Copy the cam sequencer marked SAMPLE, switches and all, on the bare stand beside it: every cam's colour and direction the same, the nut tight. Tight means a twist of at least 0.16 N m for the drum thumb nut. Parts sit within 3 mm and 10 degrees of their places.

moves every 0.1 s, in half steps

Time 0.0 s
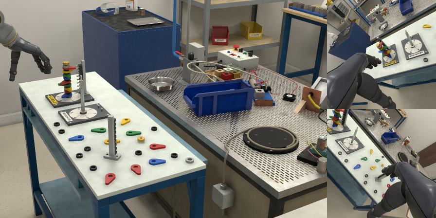C524 R387632606500600500569500572096t515488623i521606624m504606625r487607622l472604602e343643552 L335637700500600500431500428096t515512623i521394624m504394625r487393622l472396602e256595732

R496498499 L496498499
B500498503
B498492511
B497484522
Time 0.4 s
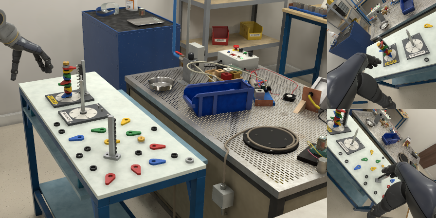C524 R389631608500600500568500574096t515488623i521606624m504606625r487607622l472604602e345643552 L334637701500600499432500427096t515512623i521394624m504394625r487393622l472396602e256595731

B496476534
B495469544
B494462552
L501500498 B493457560
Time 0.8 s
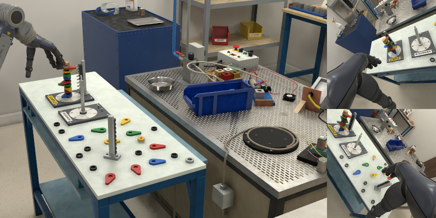C524 R398632617500600500557500582096t515488623i521606624m504606625r487607622l472604602e361643555 L331636701500600500443500418096t515512623i521394624m504394625r487393622l472396602e250595722

B493452567
B493449572
B492446576
B492445578
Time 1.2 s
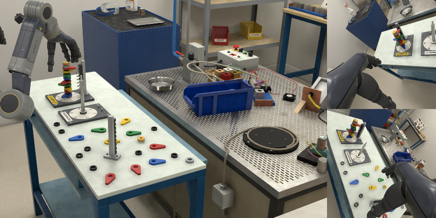C524 R410632635500600500537500593096t515488623i521606624m504606625r487607622l472604602e387643566 L326637701500600500463500407096t515512623i521394624m504394625r487393622l472396602e242595704

B493445578
B493446576
B492448573
R496498501 B493451568
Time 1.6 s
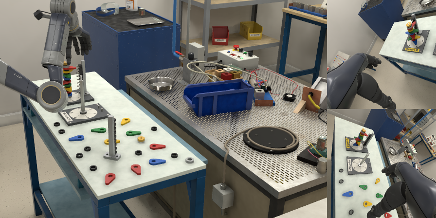C524 R418632655500600500515501599096t515488623i521606624m504606625r487607622l472604602e411643583 L321637701500600500485500401096t515512623i521394624m504394625r487393622l472396602e238596684

B494456562
B494462554
B494468545
B495475536
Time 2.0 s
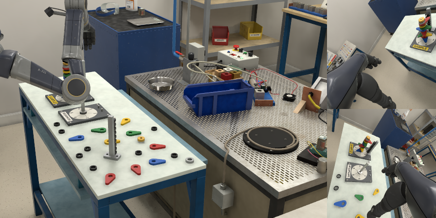C524 R421632670500600499499501600096t515488623i521606624m504606625r487607622l472604602e426643599 L317637700500600500501500400096t515512623i521394624m504394625r487393622l472396602e238596669

L495498496 B497482525
B498490514
hold
hold
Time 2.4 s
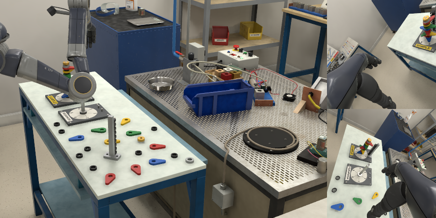C524 R421632673500600499496501600096t515488623i521606624m504606625r487607622l472604602e430643604 L316637700500600500504500400096t515512623i521394624m504394625r487393622l472396602e238595665

hold
hold
hold
hold
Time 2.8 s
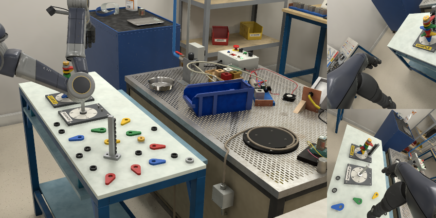C524 R421632673500600500496500600096t515488623i521606624m504606625r487607622l472604602e429643604 L316637700500600500504500400096t515512623i521394624m504394625r487393622l472396602e239595665

Ri499500500m500495500r500499500
Ri497500500m500471496r500482501l500495503
Ri495500500m501446477r501452490l503467506
Ri495500500m502447460r502437461l507440489
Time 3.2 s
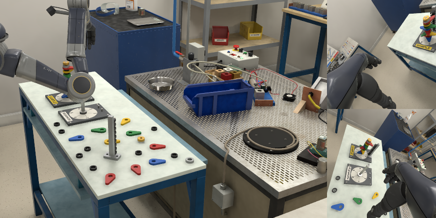C524 R420632673500600500496500600082t515488623i517605624m505564613r488573619l474584609e429643604 L316637700500600500504500400096t515512623i521394624m504394625r487393622l472396602e239595665

Rm502467455r502455449l507442460
Rm501489470r502481459l502469454
Rr501497482l501494468
Rr500499496l501501491
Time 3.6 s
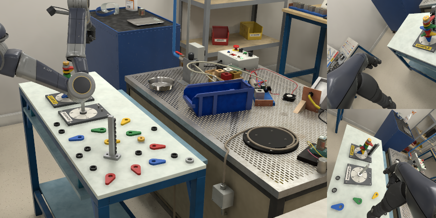C524 R421632673500600500496500600072t515488623i515605624m506544575r490540570l478539562e429643604 L316637700500600500504500400096t515512623i521394624m504394625r487393622l472396602e239595665

Rr500500495l501500496
R496496499
R495494503502500499500r500500498
R496490507505502497500r500500499e498502514
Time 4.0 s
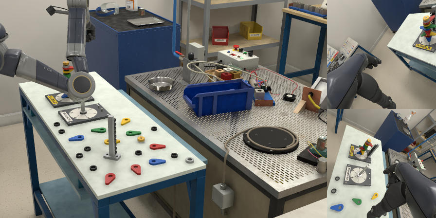C524 R420631674500600501496499600072t515488623i515605624m506544575r490540567l479539560e430643604 L316637700500600500504500400096t515512623i521394624m504394625r487393622l472396602e239595665

R496486515507504496500e496504524
R494480521510504494500e493506533
R491474526513506491500e491508539
R489470532517508492500e489506547
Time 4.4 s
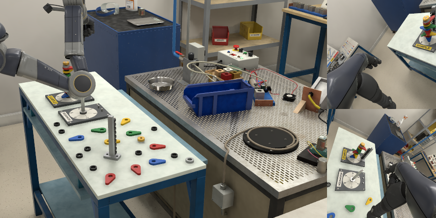C524 R420626680505599509500491600072t515488623i515605624m506544575r490540566l479539560e428643611 L316637700500600500504500400096t515512623i521394624m504394625r487393622l472396602e239595665

R488464536521510493500e486508552
R486458538522512494500e480508559
R484452537524514494500e474508565
R482448536528516497500e469510568
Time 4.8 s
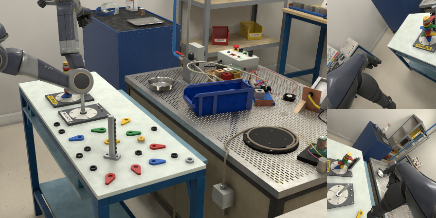C524 R417617689511596525509474596072t515488623i515605624m506544575r490540566l479539560e424645624 L316637700500600500504500400096t515512623i521394624m504394625r487393622l472396602e239595665

R482446536531518500500e459512574
R482444535532520503500e453512574
R482446528533520507500e445512572
R484448520534522513500e437512572
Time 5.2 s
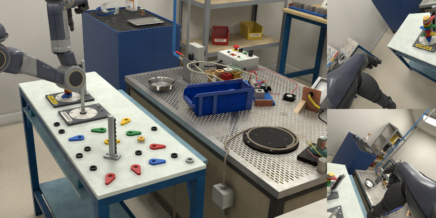C524 R414605698512588546524452584072t515488623i515605624m506544575r490540566l479539560e414647639 L316637700500600500504500400096t515512623i521394624m504394625r487393622l472396602e239595665

R488454515532526519500e429512570
R489464509531528523500e422512566
R493474504528528526500e413512561
R496488499525530530500e404512555
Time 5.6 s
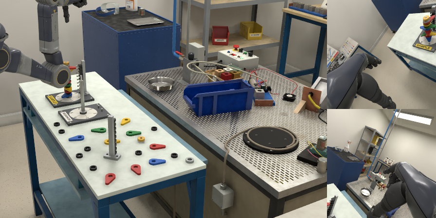C524 R412598701507577563550443565072t515488623i515605624m506544575r490540566l479539560e397649654 L316637700500600500504500400096t515512623i521394624m504394625r487393622l472396602e239595665

R498502493520530534500e402512546
R501516490516532540500e398510538
R508530486515536544500e395510529
R517544484513542549500e393510518
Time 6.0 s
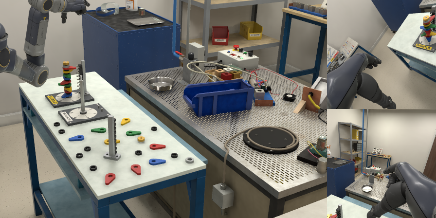C524 R413603699501570572580457541072t515488623i515605624m506544575r490540566l479539560e375651662 L316637700500600500504500400096t515512623i521394624m504394625r487393622l472396602e239595665

R528556481512548553500e395506511
R534568476508554554500e399502504
R531582471503554551500e404502496
R522590465496554545500e406500489
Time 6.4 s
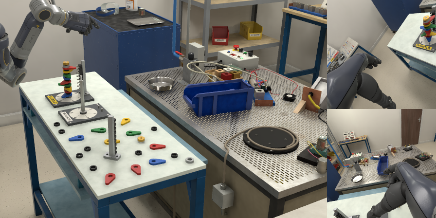C524 R420619694502566575600492504072t515488623i515605624m506544575r490540566l479539560e353652663 L316637700500600500504500400096t515512623i521394624m504394625r487393622l472396602e239595665

R514594458491552539500e411500484
R504594454487548532500e417500477
R497592449481544524500e423502472
R492584446478542519500e429500472
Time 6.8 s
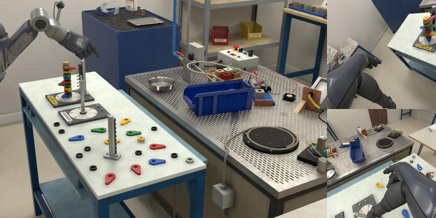C524 R421640684511575565594513469072t515488623i515605624m506544575r490540566l479539560e335652659 L316637700500600500504500400096t515512623i521394624m504394625r487393622l472396602e239595665

R489574443476536512500e438500470
R486564444475532508500e444500470
R486554446476528504500e452498470 L499498498
R487542451479522502500e459498474
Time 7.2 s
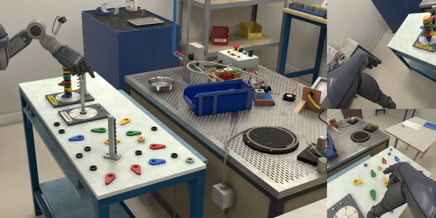C524 R419654671520586547584510446072t515488623i515605624m506544575r490540566l479539560e323652652 L316637700500600500504500400096t515512623i521394624m504394625r487393622l472396602e239595665

R487534457480516499500e468496475
R489526464482514497500e471498477
R492518469486510498500e480500482
R494512476488508499500e485498488
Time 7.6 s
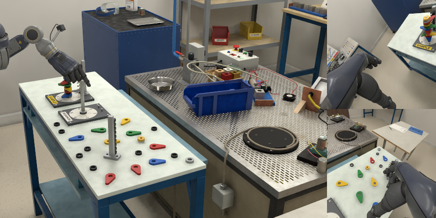C524 R417660663525591534578502438072t515488623i515605624m506544575r490540566l479539560e316651647 L316637700500600500504500400096t515512623i521394624m504394625r487393622l472396602e239595665

R497508482e489498493
R496504491496502499500
hold
hold
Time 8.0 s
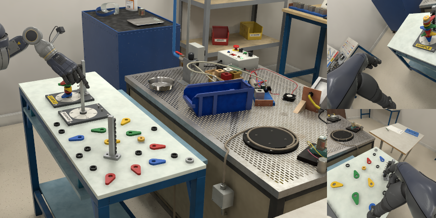C524 R416661662526591531577500437072t515488623i515605624m506544575r490540566l479539560e315651646 L316637700500600500504500400096t515512623i521394624m504394625r487393622l472396602e239595665

hold
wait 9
R499510498500504500500t500503501i500492502
R499526498500508500500t500511502i500483500
R498548499500510500500t500511501i500484497
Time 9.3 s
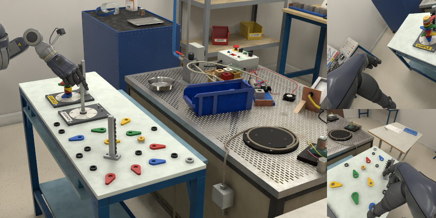C524 R416663662527591530576500434064t515491624i515597625m506544575r490540566l479539560e315653644 L316637700500600500504500400096t515512623i521394624m504394625r487393622l472396602e239595665

R498568501502512501500t500512500i500488492
R496582501502512501500t500508497i501488483e496534462
R496588501500510500500t500510491i501490486e497530460
R496590501500510500500t500513483i500497492e500530461
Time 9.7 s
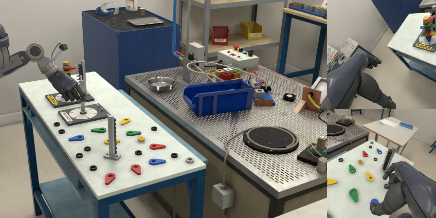C524 R416681663529591529570500428040t516506622i516578610m506544575r490540566l479539560e314661636 L316637700500600500504500400096t515512623i521394624m504394625r487393622l472396602e239595665

R496592501500510500500t500510485i500499498e505528466
R498594501500508500500t500505497i500497499
R498592501499508502500t500507504i502489497m500500497r500501498l500501498
R498584501499510502500t500502498i500499500m501500500r500501500l500501500
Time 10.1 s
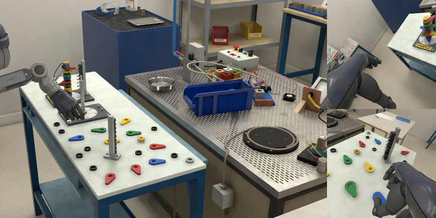C524 R415701663531591526564500424028t516516612i516574607m506544574r490540566l479539559e316667629 L316637700500600500504500400096t515512623i521394624m504394625r487393622l472396602e239595665

R496574499500510500500t500506495i500496499m500500499r500500499l500500499
R496556499500508500500t500498494i499506501m500500501r500500501l500499501
R498538499
R501520498m500500501
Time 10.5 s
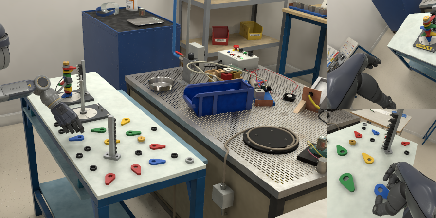C524 R415714664533591524560500420026t516518607i516575607m506544574r490540566l478539559e318670626 L316637700500600500504500400096t515512623i521394624m504394625r487393622l472396602e239595665

hold
hold
R499498498
R499502498
R502514492500502500500
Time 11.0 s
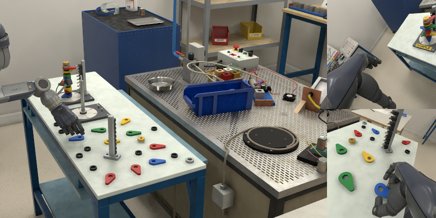C524 R415716663533591524560500420028t516517606i516577607m506544574r490540566l478539559e318670626 L316637700500600500504500400096t515512623i521394624m504394625r487393622l472396602e239595665

R506528487
R505530489e505504497
R502524492
R501516496
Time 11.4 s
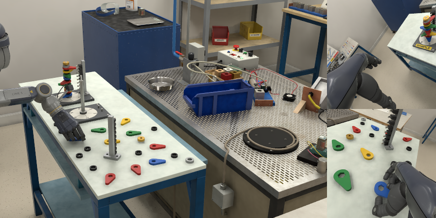C524 R416722662533591524559500419028t516517606i516577607m506544574r490540566l478539559e319671625 L316637700500600500504500400096t515512623i521394624m504394625r487393622l472396602e239595665

R501510498t501504500i501496500
Rt501505500i501495500
R499504498
Rt500503500i500495500
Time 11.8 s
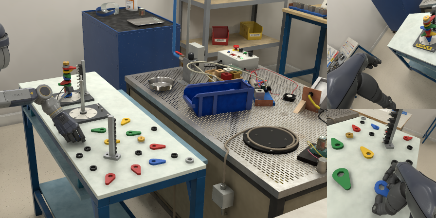C524 R416723662533591524559500419023t517521606i517572607m506544574r490540566l478539559e319672625 L316637700500600500504500400096t515512623i521394624m504394625r487393622l472396602e239595665

Ri500495500
Rt499502500
Rt499499500i500499500
R501500498t499502499i501498499m500500498r500500498l501501499
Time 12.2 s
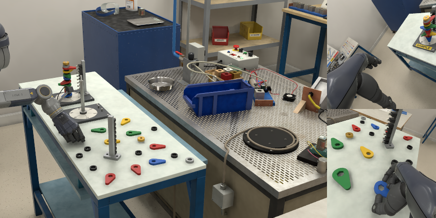C524 R416723662533591524559500419021t518521606i517569607m506544574r490540566l478539559e319672625 L316637700500600500504500400096t515512623i521394624m504394625r487393622l472396602e239595665

R501490498t499505499i501495498m500500497r500500497l501500497
R499476502500498500500t499506499m500500497
R499454510500494500500m500500497r500500497l501500497
R499436520500490500500t500502500i500497500m500500497r500500497l501500497
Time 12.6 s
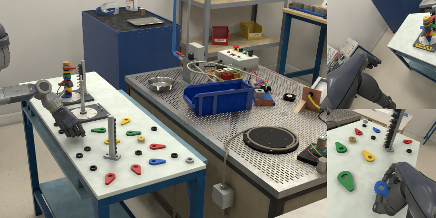C524 R416716664532592525562500421019t517523606i517569607m506544571r490540563l479539556e319671626 L316637700500600500504500400096t515512623i521394624m504394625r487393622l472396602e239595665

R496422536500486500500m500500497
R494416550500480500500m500500497r500500497l500501498e492474535
R495416563500478500500i501496499m500500497r500501498e495470542
R495420569501480498500t501503498i501495498e500468546
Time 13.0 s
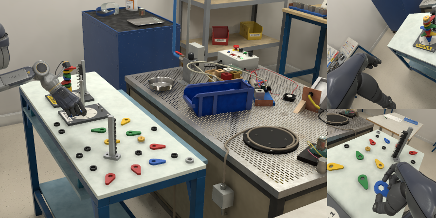C524 R415698676528592529572500431019t517523607i517569608m506544567r490540559l479540554e317666633 L316637700500600500504500400096t515512623i521394624m504394625r487393622l472396602e239595665

R494426573502480499500t501502498l500501499
R494430575502480501500t500503498m500501499r499501499
R493432579500480500500i501494498m500501498r499501498l500501499
R492436581501480498500t500504499l500501498
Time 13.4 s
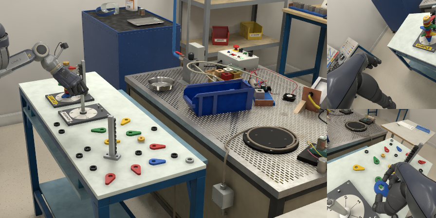C524 R413683693523592533582500442019t518523606i517569608m506545565r490541558l479541553e318658643 L316637700500600500504500400096t515512623i521394624m504394625r487393622l472396602e239595665

R493440585502478499500t500505499i501493498m500500498r500501498e510458546
R493446585502474501500t500506498i501492497e511456544
R493456579502474501500r500501499e513462537
R494470569502474501500m500500499r500501499
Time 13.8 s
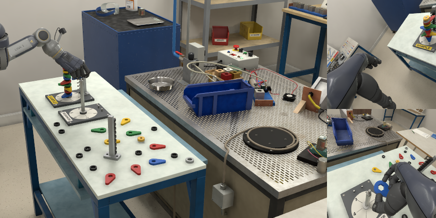C524 R411672712516592537591500459019t518523607i517569608m506545563r490542557l478542551e321649653 L316637700500600500504500400096t515512623i521394624m504394625r487393622l472396602e239595665

R497488549502478499500t500505498i501494498
R497504526501484498500i501493498
R497506510
Rt500502499i501496499
